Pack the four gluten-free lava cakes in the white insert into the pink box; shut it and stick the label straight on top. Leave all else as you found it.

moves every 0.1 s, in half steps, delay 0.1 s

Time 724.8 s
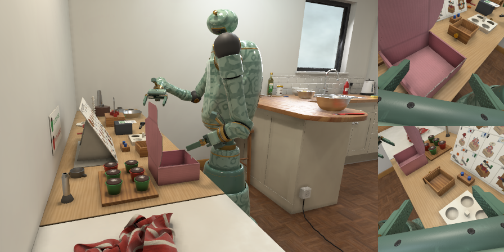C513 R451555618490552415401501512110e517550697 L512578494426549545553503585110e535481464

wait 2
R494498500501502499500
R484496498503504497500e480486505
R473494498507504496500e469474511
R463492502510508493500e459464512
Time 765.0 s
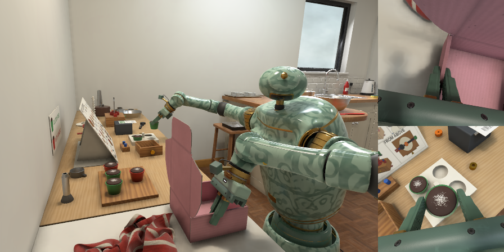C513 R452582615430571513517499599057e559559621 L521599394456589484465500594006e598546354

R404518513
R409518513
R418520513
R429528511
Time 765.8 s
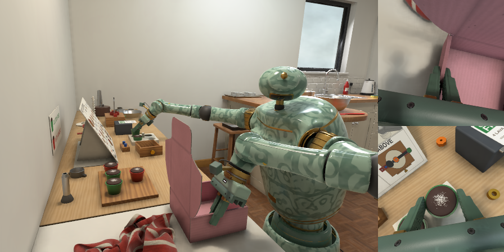C513 R423596621431571512517500598057e532563602 L521599394456589484465500594006e598546354

R501516499
hold
hold
R501500501500500500507
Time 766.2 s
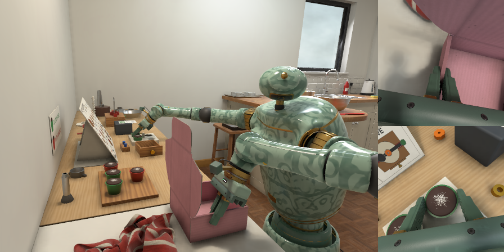C513 R422601621430571513518500598057e532565602 L521599394456589484465500594006e598546354

hold
hold
hold
R501478499
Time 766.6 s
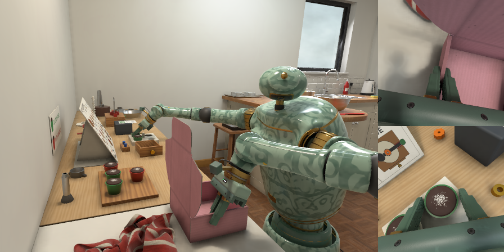C513 R422601621430571513518500598064e532565602 L521599394456589484465500594006e598546354

R501444496
R504434479500498500500
R506450452
R508472425500496500500
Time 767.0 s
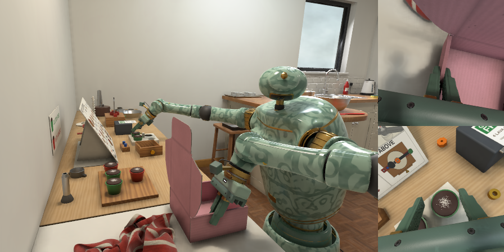C513 R423592619430571512517500599064e532562603 L521599394456589484465500594006e598546354

R509488407500494500500
R512496398500492500500
R514500394500492500500
R514498394500494500500
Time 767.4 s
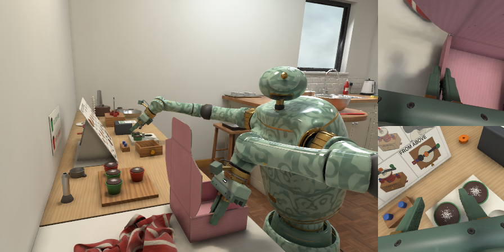C513 R424589599430571510513500599064e533561604 L521599394456589484465500594006e598546354

R512498395500494500500
R512498395499492499500
R514498394499492499500
R514496394500494500500e475492471
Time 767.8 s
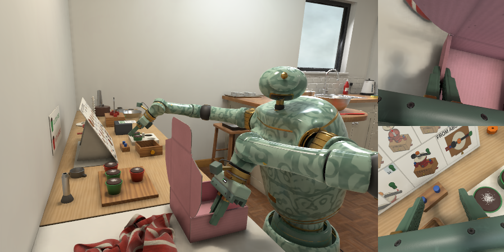C513 R427589576430571506508499600064e530562601 L521599394456589484465500594006e598546354

R512498395500494500500
R514498394499492501500
R512498395499492501500
R514498397499494499503
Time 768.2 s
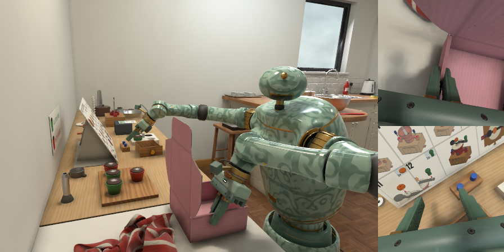C513 R429588552429570503503499600064e524561594 L521599394456589484465500594006e598546354

R514498394499494499500
R512498395500494500500
R512496395500492500500e471488439
R514496397500492500500e475474438
